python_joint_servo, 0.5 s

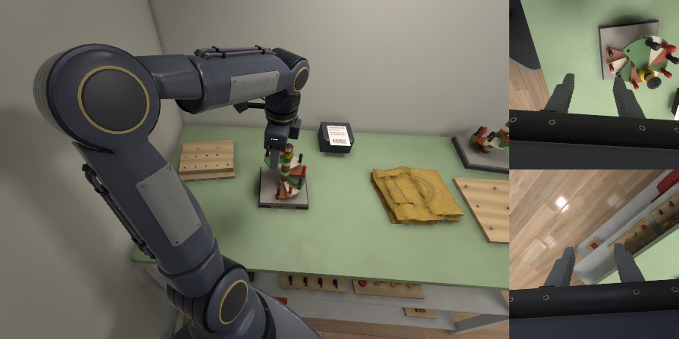R joints -14 10 -25 101 -17 67 -7, 406 -321 240, 0 0 -100, -6 100 0, 50. L joints 12 2 7 103 -21 74 -59, 373 320 279, 1 1 -100, 86 51 1, 50. Torso joints 498. Base. Head 45 49. Camera 27 55 729, 46 46 -76, 70 -71 0
right.servo_j([-0.242, 0.180, -0.430, 1.762, -0.291, 1.171, -0.129])
right.gripper.move(0.050)
left.servo_j([0.209, 0.029, 0.115, 1.795, -0.372, 1.295, -1.033])
left.gripper.move(0.050)
torso.move(0.498)
base.move(0.000, 0.000, 0.000)
head.move(0.781, 0.859)

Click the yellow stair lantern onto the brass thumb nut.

left.servo_j([0.207, 0.006, 0.116, 1.816, -0.363, 1.304, -0.978])
